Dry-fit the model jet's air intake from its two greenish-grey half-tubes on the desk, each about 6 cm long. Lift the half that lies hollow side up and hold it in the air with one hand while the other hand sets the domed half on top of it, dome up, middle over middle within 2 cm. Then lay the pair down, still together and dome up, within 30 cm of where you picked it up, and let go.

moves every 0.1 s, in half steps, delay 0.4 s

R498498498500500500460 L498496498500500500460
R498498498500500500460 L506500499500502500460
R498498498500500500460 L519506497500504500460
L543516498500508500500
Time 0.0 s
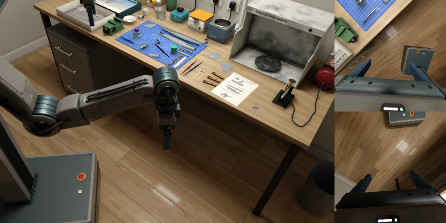C546 R504680398500600500487500599110e418650387 L415674573500600500513500401110e337579599

R498498500500500500460 L568528496500512498460
R498498500500500500464 L591538494500516498470
L611546492500520500500
L626552490502522500500
L636556488502524500500
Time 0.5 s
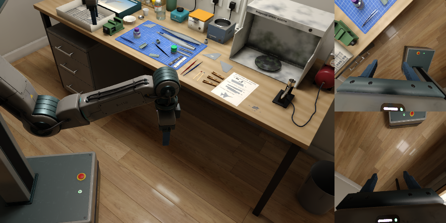C546 R504680398500600500487500599070e418650387 L419675573500600500510500401069e334591595

L638556488502524500500
L638556488500526500500
L638556490500526500500
L638556492502526498500
L637556494502524498500
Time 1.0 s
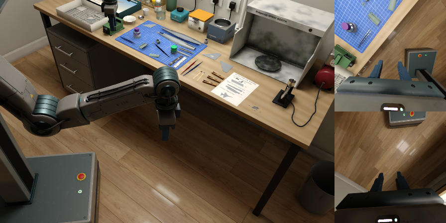C546 R505681399500600500487500599038e418650387 L441686573500600500497500400042e348632571

L635554494502524498500
L627550495502522498500
L600540496502518498500
L571528499502514498500
L538514501
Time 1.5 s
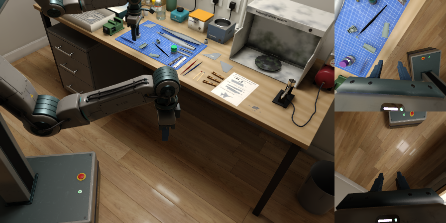C546 R504680399500600500487500599038e418650387 L469697572500600499480499402042e378645551

hold
hold
hold
R498498498
hold
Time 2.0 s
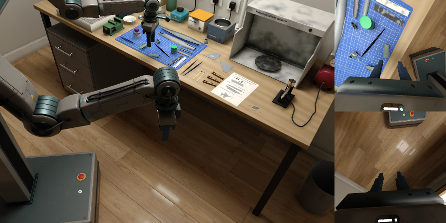C546 R505681398500600500487500599038e418650387 L486705571500600499469499405042e400642543

hold
hold
hold
hold
hold
R496496497 L496496499
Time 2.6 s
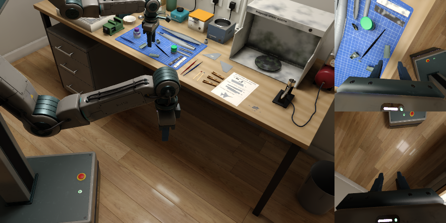C546 R504681398500600500487500599038e418650387 L486705571500600500469500405042e400642542

L496494497
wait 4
L497510504
L499526508
L499548516
L501562518500502500500
L499564516
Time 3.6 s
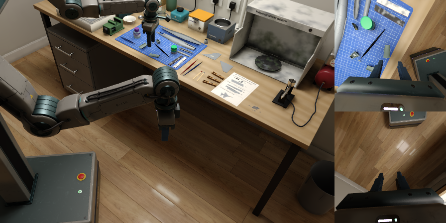C546 R504680398500600500487500599038e418650387 L486704571500600500469500405042e400642543

L498554510
L499532504
L498514500
hold
hold
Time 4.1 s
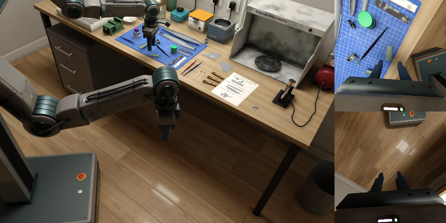C546 R504680398500600500487500599038e418650387 L486714574500600500469500405042e403640542

hold
hold
hold
hold
L498496498
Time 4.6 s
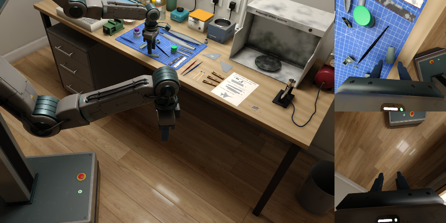C546 R504680398500600500487500599038e418650387 L486718575500600500468500405042e405640542

hold
hold
L498506498502500500497
L498516498
L498526498
L500530498
L500526498
L500520498
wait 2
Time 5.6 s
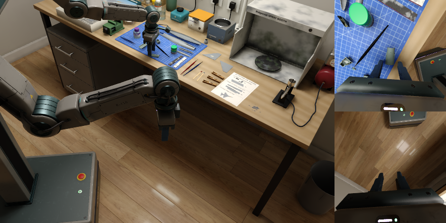C546 R504680398500600500487500599038e418650387 L486721575500600500468500405039e406639541

hold
L498502500500500500497
hold
hold
hold
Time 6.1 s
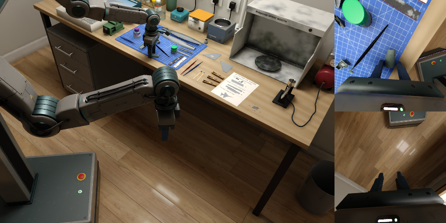C546 R504680398500600500487500599038e418650387 L487724575500600500468500405039e408638540

hold
L498502500500500500497
hold
L498502500500500500497
hold
L496502499500500500497
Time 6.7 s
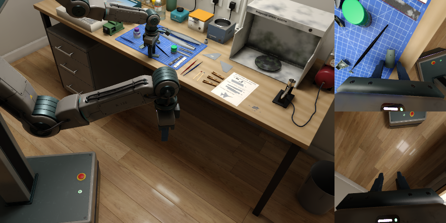C546 R504680398500600500487500599038e418650387 L487724574500600500468500405034e409638540

hold
L496502499500500500497
hold
L496502499500500500497
L496500499
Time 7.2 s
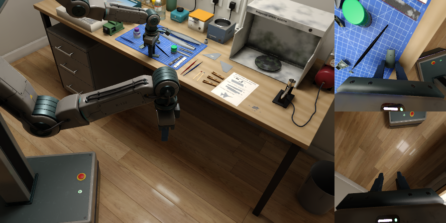C546 R504680398500600500487500599038e418650387 L487724575500600500468500405029e409638540

L496492499
L496482499500500500508
L498466500
L498454498
L496454497
L498460498
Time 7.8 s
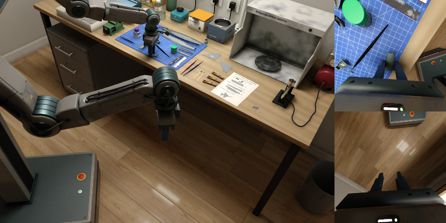C546 R504680398500600500487500599038e418650387 L487724575500600500468500405027e408638540

L498474498
hold
hold
hold
hold
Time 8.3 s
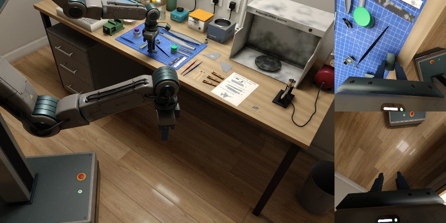C546 R504680398500600500487500599038e418650387 L487717575500600500468500405027e405640542

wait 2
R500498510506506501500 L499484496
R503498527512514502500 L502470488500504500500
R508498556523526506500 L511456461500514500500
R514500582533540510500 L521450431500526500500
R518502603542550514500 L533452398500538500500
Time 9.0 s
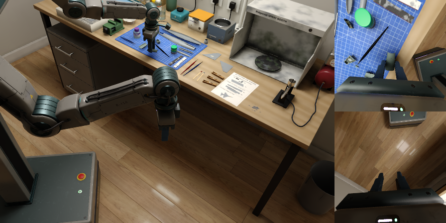C546 R504680398500600500487500599038e418650387 L487716575500600500468500405027e404640542

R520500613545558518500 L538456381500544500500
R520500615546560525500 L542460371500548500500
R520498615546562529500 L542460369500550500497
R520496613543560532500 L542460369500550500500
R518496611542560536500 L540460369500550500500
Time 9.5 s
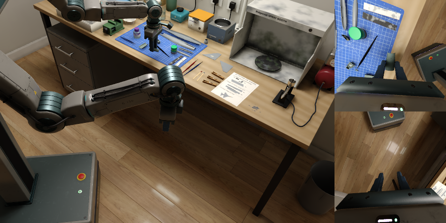C546 R507681412496598519510482598038e421649389 L490709564500600500455500411026e404642538

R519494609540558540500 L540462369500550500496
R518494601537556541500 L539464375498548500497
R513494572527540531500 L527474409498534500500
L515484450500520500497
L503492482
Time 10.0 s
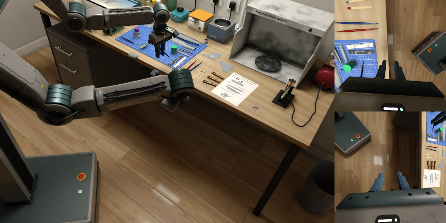C546 R511681435491587549553463576038e426645394 L499701538500600500428500431021e409644522

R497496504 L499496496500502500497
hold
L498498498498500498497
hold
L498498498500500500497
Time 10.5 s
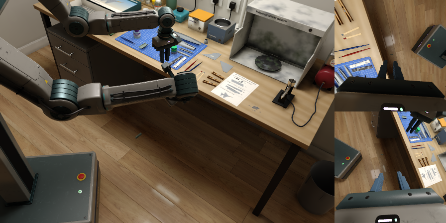C546 R513681446489577563574464557038e429643397 L504698525500600500416500446013e414644511

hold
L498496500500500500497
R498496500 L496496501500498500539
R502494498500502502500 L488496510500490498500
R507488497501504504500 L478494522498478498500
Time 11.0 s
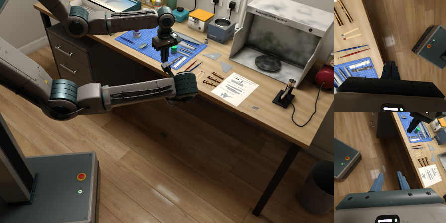C546 R513681446489577563574464557038e429643397 L504698524500600500416500446004e414644511

R515480495503506509500 L458490543498458498500
R524470492504510513500 L442486563496442497500
R532460490507514519500 L426482574496428497500
R541450489508518524500 L415476578496422497500
R547444488509520528500 L407468575496418499500
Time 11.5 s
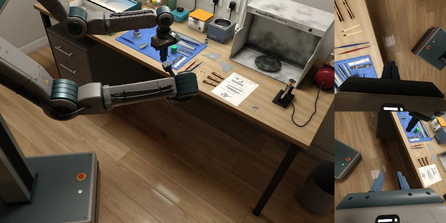C546 R514680446489577563575465556038e430642396 L502698526501600499420500440014e412644512

R553440485511522528500 L400462569496416499500
R555438486513524529500 L396456560496416499500
R556436484515526529500 L389450553498416500500
R556436484517528530500 L383444542498418502500
R556436484517528528500 L378438533497418504500
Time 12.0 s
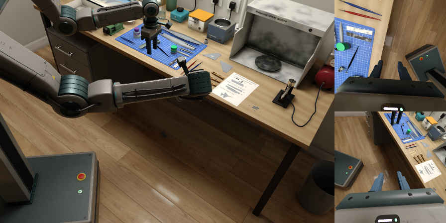C546 R521672444484572568585475546038e438636394 L487694540504600498458500409043e398650524

R555438486518528526500 L374434520497420504500
R553442487518526524500 L372432509499424506500
R545448490517522519500 L374434498501432508500
R536458490516518515500 L386440491501440508500
R526468491510514510500 L409452488501454506500
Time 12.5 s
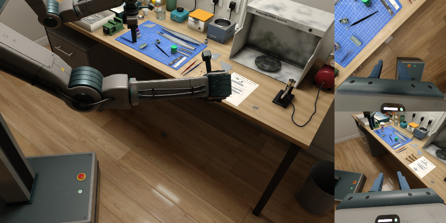C546 R533660442484561578595489528038e450626389 L465684550505600499514498401043e377651540

R518480493507510507500 L435466490501468504500
hold
R502494498 L483490495500492502500
hold
hold
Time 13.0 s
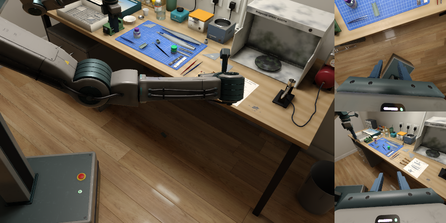C546 R541651440488551585599499514038e457617386 L443672549501600500554500416043e357645555

hold
hold
hold
L498498500
R496496497
hold
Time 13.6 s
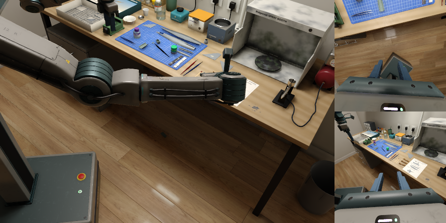C546 R542651440489550586599500513038e458616386 L440671549500600500558500419043e354643557

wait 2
R496498497
R496502497 L498500498
R496508499e504506501 L498508498e507512497
R496516499e504514501 L498516498e507522497
R496526499e504526501 L498526500e506532499
R498534498e504532501 L498534500e506540499
R498542498e504540501 L498542500e504548499
R498550498e504546501 L498550498e505554497
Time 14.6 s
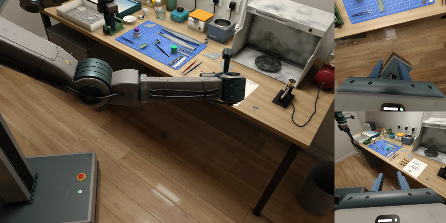C546 R542651440489550586599500513038e458617386 L440671549500600500558500418043e354644557

R498556498e504548501 L498558498e503560494
R496564497e506550501 L498566498e501562492
R496564499e506550501 L498564500e501562492
R496560499e504550501 L498558500e503560494
R496554499e504550501 L498552500500500500500e505558497
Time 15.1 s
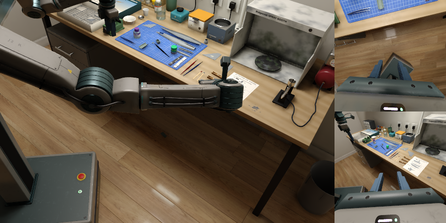C546 R542659440489550586599500513038e458624386 L440679549500600500558500418043e354651557

R496552497e504550501 L498552498e505558497
R496552497e504550501 L498552498e505558497
R498554498e504548501 L498554498e505558497
R498552498e504550501 L498552500e504558499
R498552500e504550501 L498554500e504558499
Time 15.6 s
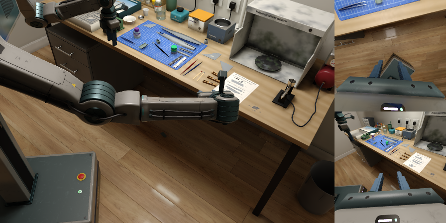C546 R542671440489550586599500513038e458635386 L440691549500600500558500418043e353663557

R498552500e504552501 L498552500e504558499
R496554499e504552501 L498554498e505560497
R496554499e504552501 L498554498e505560497
R496552497e504552501 L498552498e505558497
R498552498e504550501 L498552500e504558499
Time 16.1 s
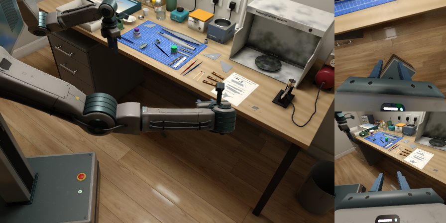C546 R542683440489550586599500513038e458646386 L440703549500600500558500418043e354674557

R498554498e504550501 L498554500e503558496
R498554498e504550501 L498554500e503558496
R498554500e504550501 L498554498e503558496
R496552499e504552501 L498554498e505558497
R496552499e504552501 L498552498e504558499
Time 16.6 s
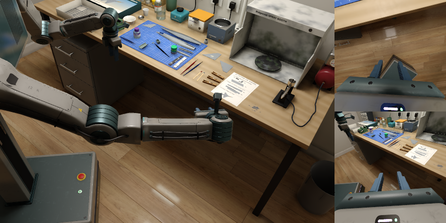C546 R542694440489550586599500513038e458658386 L440714549500600500558500418043e354685557

R496554497e504552501 L498554500e503558496
R498554498e504550501 L498554500e503558496
R498552498e504550501 L498554500e504558499
R498554500e504552501 L498554500e503560496
R498552500e504552501 L498552498e504558499
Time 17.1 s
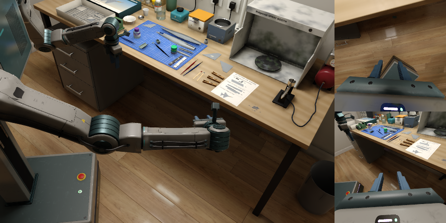C546 R542705440489550586599500513038e458669386 L440725549500600500558500418043e354696557

R498554500e504552501 L498554498e505558497
R498552500e502552500 L498552498e504558499
R496552497e502554500 L498552500e504558499
R496552497e502554500 L498552500e504558499
R496554497e504552501 L500554500e505558497
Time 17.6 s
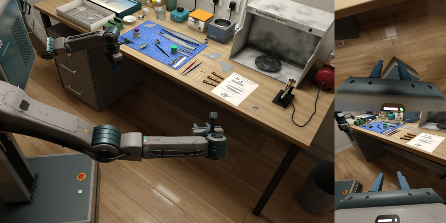C546 R542716440489550586599500513038e458680386 L440736549500600500558500418043e354708557

R498554500e504550501 L500554500e503558496
R498554500e504550501 L500554500e503558496
R498552500e504550501 L498554498e503558496
R498552500e504552501 L498552498e502558498
R498552498e504552501 L498554498e502558498
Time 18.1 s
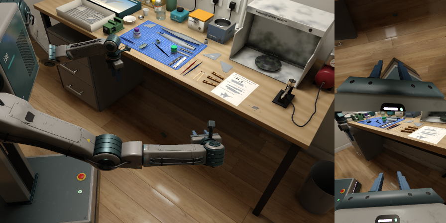C546 R542727440489550586599500513038e458691386 L440747549500600500558500418043e354719557

R498552498e504552501 L498552500e502558498
R498552498e502552500 L498552500e502558498
R498548500e502554500 L498548500e504556501
R498542500e502556500 L498542500e506556503
R498536500e502548500 L498534500e508548503
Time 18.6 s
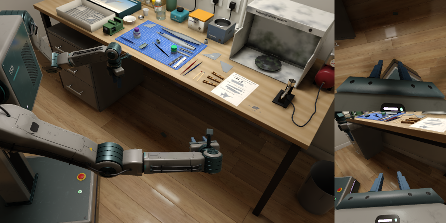C546 R542738440489550586599500513038e458702386 L440758549500600500558500418043e354730557

R498526500e502534500 L498526500e506536501
R498516498e502518500 L498518500e504524499
hold
hold
hold
